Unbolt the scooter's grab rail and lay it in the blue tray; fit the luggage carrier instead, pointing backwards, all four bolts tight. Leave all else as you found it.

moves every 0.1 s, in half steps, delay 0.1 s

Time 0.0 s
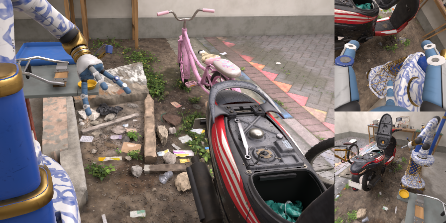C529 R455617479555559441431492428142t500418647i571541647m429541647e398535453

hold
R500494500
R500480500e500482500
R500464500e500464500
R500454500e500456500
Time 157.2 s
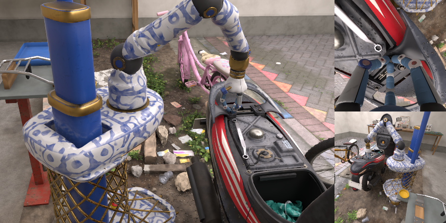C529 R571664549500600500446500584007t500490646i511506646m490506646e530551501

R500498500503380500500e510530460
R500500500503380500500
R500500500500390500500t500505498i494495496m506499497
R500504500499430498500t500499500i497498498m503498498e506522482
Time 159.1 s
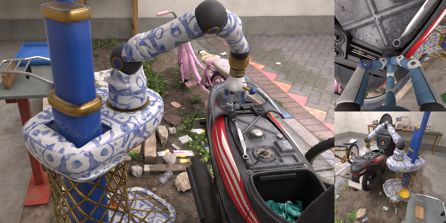C529 R571663549501600500400501490000t500493644i507504644m493505644e532558493

Rt500488503i509505503m491505503
Rt500492502
Rm496503501
Ri502501500
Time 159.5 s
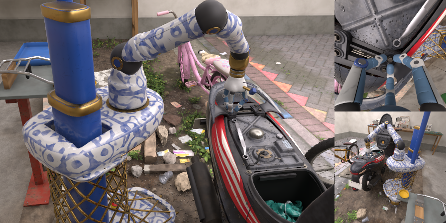C529 R571663549501600500400501490020t500482647i515509647m484509647e532558493

hold
R500498500500532500500
R500496500500580500500
R500494500498610501500
R500492500500620503500e489470530
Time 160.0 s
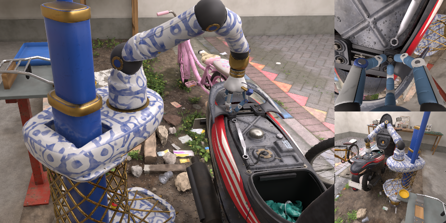C529 R571663549501600500404501528021t500482647i516509647m484509647e530553497

R500494500500622500500e490474528
R500498500500620500500
R500500500500618500500
R500500500498620501500
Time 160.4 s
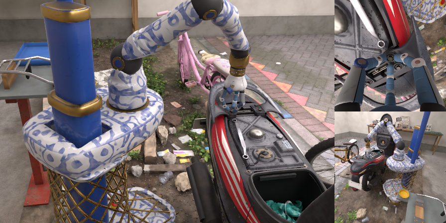C529 R571662549500600500474500597021t500482647i516509647m484509647e528547505

R500498500498618501500
R500500500500618500500e490482535
R500500500500618500500
R500500500500620500500
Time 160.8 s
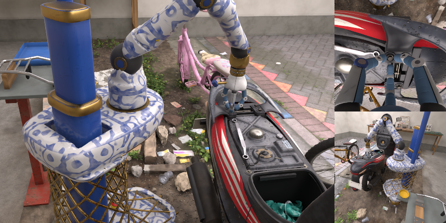C529 R571662549500600500549500587021t500482647i516509647m484509647e526543513

R500500500498620501500
R499500498498620501500
R500500500500618500500e491490532
R500500500499618498500
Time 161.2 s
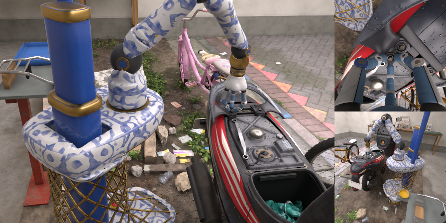C529 R571662549500600500599500515021t500482647i516509647m484509647e524540521

R499500498498618501500
R498500501500618500500
R500500500499618498500e492494533
R500500500497620500500
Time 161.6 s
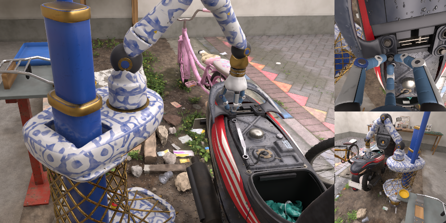C529 R571662549500600500574500433021t500482647i516509647m484509647e522539529

R500500500500620500500
R500500500500620500500
R500502500498618501500
R500504500497620500500e493502535
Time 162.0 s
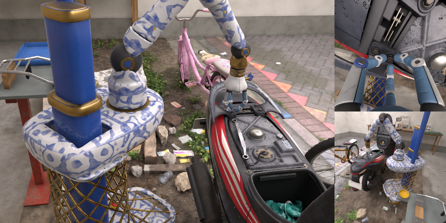C529 R571662549500600500493500400021t500482647i516509647m484509647e520538537

R500504500499618498500
R500506500499618498500
R498508501498586501500
R498510501500540500500t500501500
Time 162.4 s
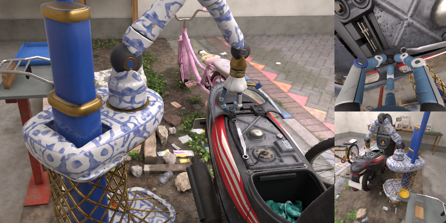C529 R571664549500600500420500440021t500482647i516509647m484509647e519540544

R499506498500510500500t500505500i496498500m504497500
R499502498
Rt500506500i496498500m504498500
Rt500503500m502499500
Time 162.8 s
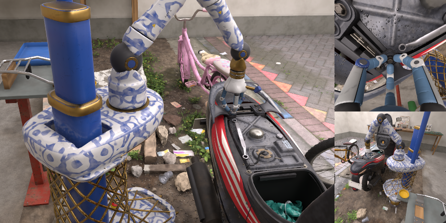C529 R571664550500600500414500449014t500485647i513508647m487507647e519540545

Rt500505497i494497497m506497497
Rt500508495i490494494m511494494
Rt500511494i487492492m513492492
R500500500500498500500t500510495i488493493
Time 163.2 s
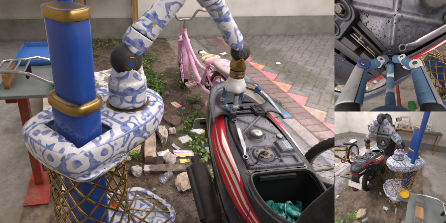C529 R571665549500600500414500449009t500487646i511506646m489506646e519540545

R500500500500468500500m512494493
R499500498500420500500
R499500498500390500500e510498462
R500500500500380500500
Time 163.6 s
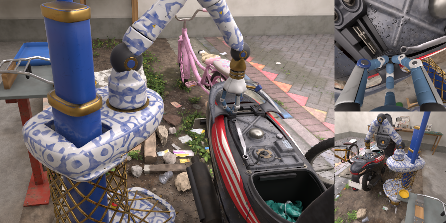C529 R571665549500600500440500420009t500488646i511506645m489505646e520539541

R500500500501380502500
R500500500501380502500
R499500498503380500500
R499500498502382499500e510502457
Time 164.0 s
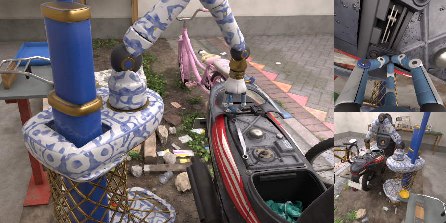C529 R571665549500600500536500407008t500488646i511505645m490506645e522540533

R500498500500382500500
R500498500501382502500
R500500500501382502500i487495493m510492494
R500498500502380499500
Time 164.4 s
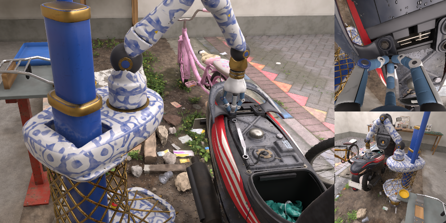C529 R571665549500600500595500469008t500488646i511505645m490506645e524541525

R500498500502380499500e510510457
R500498500501380502500
R500498500501380502500
R500498500500382500500
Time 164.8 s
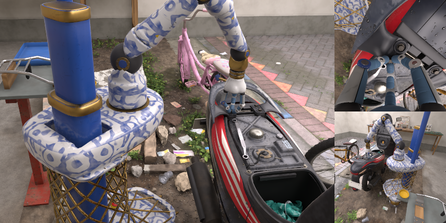C529 R571665549500600500589500546008t500488646i511506645m490506646e526543516

R500498500500382500500e509518458
R500498500500380500500
R500498500502380499500
R500498500502382499500
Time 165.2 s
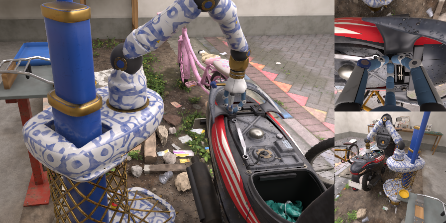C529 R571664549500600500519500598008t500488646i511506645m490506646e528547507

R500498500500382500500e511526458
R500498500500380500500
R500498500500382500500
R500498500500382500500
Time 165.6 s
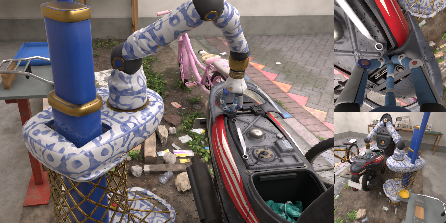C529 R571664549500600500436500576008t500488646i511506645m490506646e531553499

R500498500500380500500e508532464
R499498498500384500500
R499498498500412500500
R500498500500458500500
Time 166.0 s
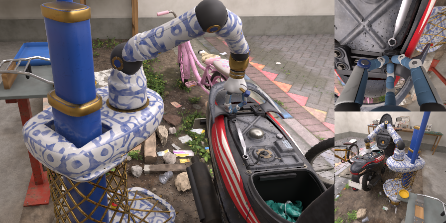C529 R571664549500600500400500501008t500488646i510506645m490506646e532559493

hold
Rt500508496i488495493m511491492
Ri488496494m510492493
Rt500504498i494498497m505496497
Rt500499500i501500500m500500501
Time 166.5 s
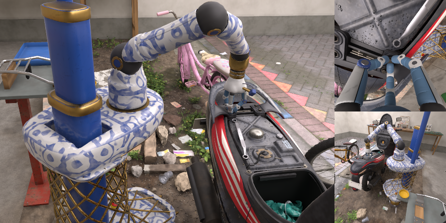C529 R571664549500600500400500491011t500487646i512506646m489507647e532559493

Rm499501500
Rt500498500i501501500m499501500
Rt500498500i501501500m498501500
Rt500497500i502501500m498501500
Rt500498500
Rt500498500i502501500m498501500
Rt500498500i502501500m498501500
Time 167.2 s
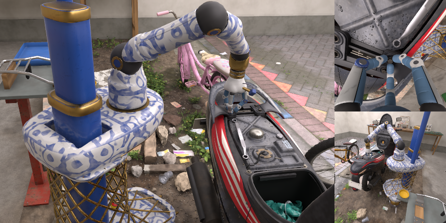C529 R571664549500600500400500491017t500483646i514508646m486509646e532559493

Ri502502500
R498496501500530500500t500499501i501501501
R498492501500578500500i501501501m499500500e492478515
R500490500500610500500e489472520
R502490499500618500500
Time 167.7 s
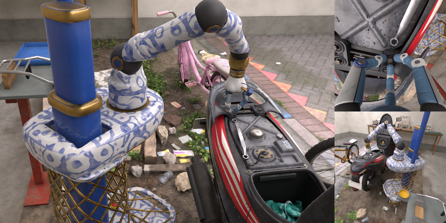C529 R571663550500600500404500529021t500482647i516509647m484509646e531555496

R500492500500620500500
R498496501500620500500
R500500500500620500500
R500500500498618501500e493480532
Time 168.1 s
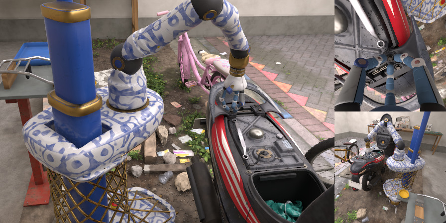C529 R571662550501600500463500593021t500482647i516509647m484509646e528548504

R500498500500618503500
R500500500500618500500
R500500500500618500500
R500500500500620500500
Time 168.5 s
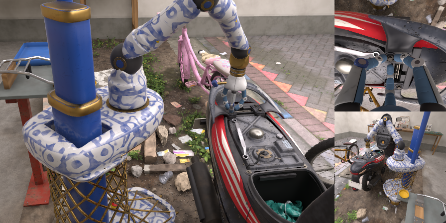C529 R571662550500600500550500587021t500482647i516509647m484509646e526543512

R500500500498618501500e490486535
R500500500498618501500
R500500500500620500500
R500498500499618498500
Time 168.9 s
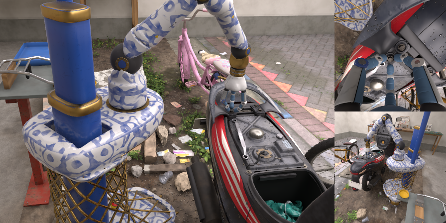C529 R571662549500600500599500515021t500482647i516509647m484509646e524540521

R499498498498618501500
R500500500500618500500e492494531
R500500500499620498500
R499500498497620500500
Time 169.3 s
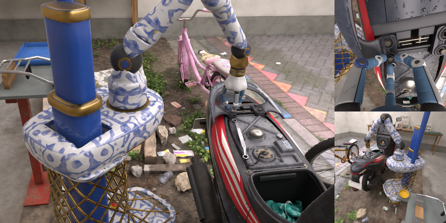C529 R571662549500600500574500433021t500482647i516509647m484509646e522539528

R500500500498618501500
R500500500500618500500e492498531
R500500500499618498500
R500502500499620498500
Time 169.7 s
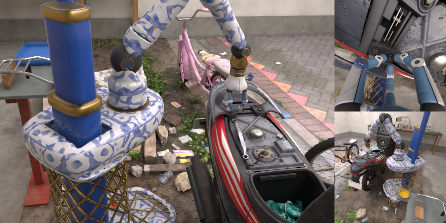C529 R571662549500600500493500400021t500482647i516509647m484509646e520538536

R500504500500618500500
R500506500498618501500e498506534
R500508500498586501500
R500510500499538498500t500501500i499500500
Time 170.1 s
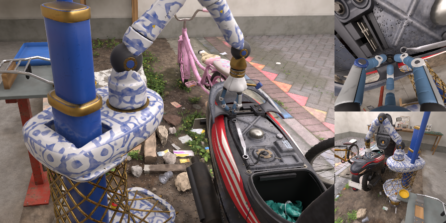C529 R571663549500600500419500441021t500482647i516509647m484509646e519539543

Rt500506500i495497500m504498500
R498502501500500500500
Rt500505500i495497500m504498500
Rt500501499i498499499
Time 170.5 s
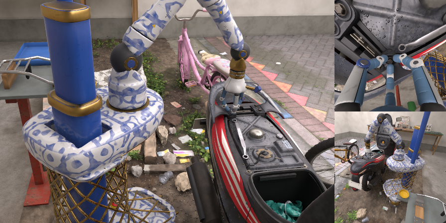C529 R571664549500600500414500449013t500486647i512507647m487508647e519540544

Rt500505497i494497496m505497497
Rt500509495i490494493m510494494
Rt500512494i487492492m512493492
Ri488493493m511493493
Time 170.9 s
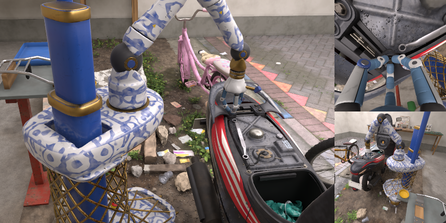C529 R571664549500600500414500448009t500488646i510506646m489506645e519540544

R500498500500468500500
R499498498500420500500t500510495
R499498498500390500500m511495494
R498498501501382502500
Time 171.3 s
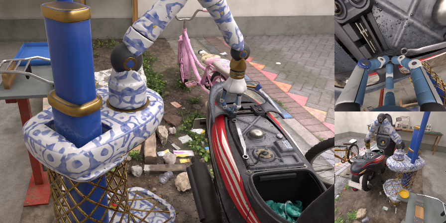C529 R571664549500600500460500409008t500488646i508507645m488504645e520539540

R498498501501380502500i492491494m512497494e510500457
R499498498500382500500
R499498498502380499500
R499498498501382502500
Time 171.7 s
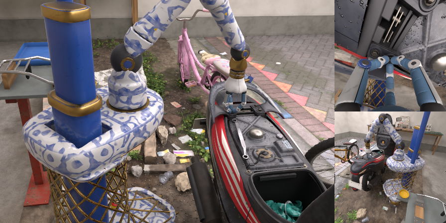C529 R571664550501600500536499407006t500489646i508505645m489505645e522539532

R499498498501382502500
R499498498501380502500e512506455
R499498498501380502500
R500500500500380500500
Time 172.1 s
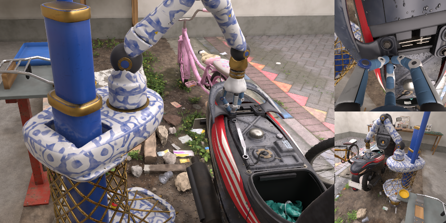C529 R571664550500600500595500470007t500489646i509505645m489506645e524541524

R500498500502382499500
R500498500501384502500e510514454
R502498499501380502500
R502498499500380500500
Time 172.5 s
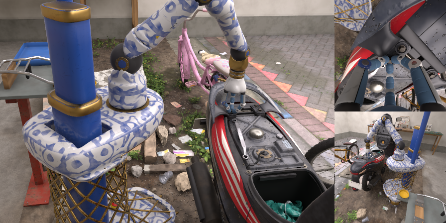C529 R571664550500600500583500556008t500489646i510505645m489505645e527544515

R500498500502380499500
R500498500500382500500e510520457
R500498500500382500500
R500498500500382500500
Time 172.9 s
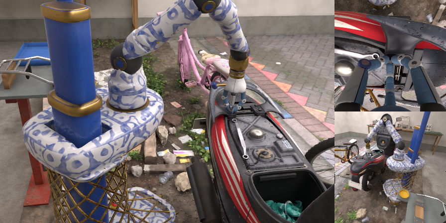C529 R571664549500600500508500600008t500489646i510505645m489505645e529548506

R500498500500382500500
R500498500500382500500e508528461
R500498500503382500500
R500498500503382500500
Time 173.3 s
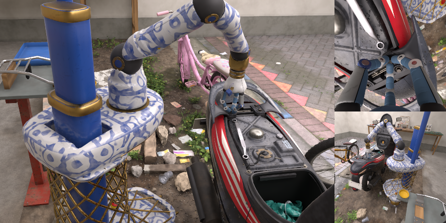C529 R571664549500600500427500569008t500489646i510505645m489505645e531554498

R500498500500380500500
R500498500500382500500e508530469
R500498500502414499500i491493495m512496493
R500498500502462499500
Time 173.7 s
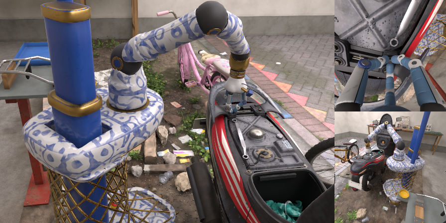C529 R571664549500600500400500495008t500489646i510505645m489506645e532560492

hold
R500498500500500500500
Rm511495494
Rt500505498i496497498m506498497
Rt500499500i500500501m500501500
Ri501500500m499501500
Rt500498500i501501500m499501500
Rt500498499i502501499m498501499
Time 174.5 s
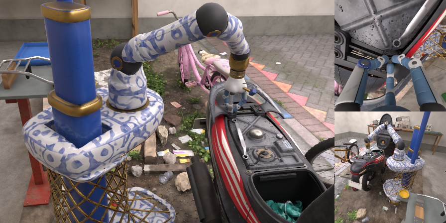C529 R571664549500600500400500491011t500487646i512506646m488507646e532560492

Rt500497500i503501500m498501500
Ri502501500m498501500
Rt500497500i502501500
R498496501500530500500i502501501m499501501
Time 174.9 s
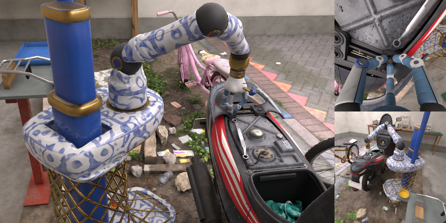C529 R571664549500600500400500491017t500484646i514507646m486508645e532560492

R498492501500578500500t500498501i502502501m499501501e493476517
R500488500500610500500t500499501m499501501e490468525
R500490500498620501500e488466532
R500494500498620501500m499500500e488468535
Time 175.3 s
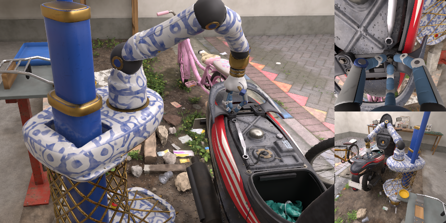C529 R571662549500600500419500559020t500482647i515509647m485509646e530553497

R500496500500618500500
R500498500500620500500
R500500500498618501500e492476536
R500500500498620501500
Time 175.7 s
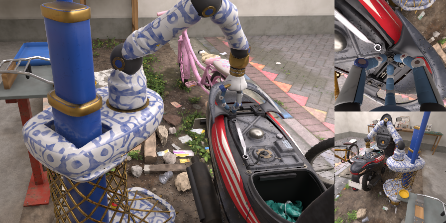C529 R571662549500600500496500600021t500482647i516509647m484509646e528547505

R500500500500620500500
R500500500500620500500e489480536
R500500500500618500500
R500498500500618500500
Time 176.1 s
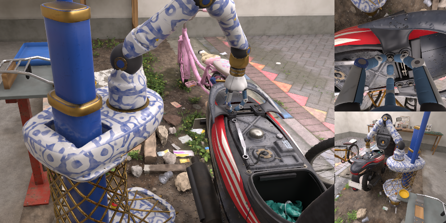C529 R571662549500600500576500565021t500482647i516509647m484509646e525543513

R498498501498618501500e490486535
R500500500498618501500
R500500500500620500500
R500500500500618500500
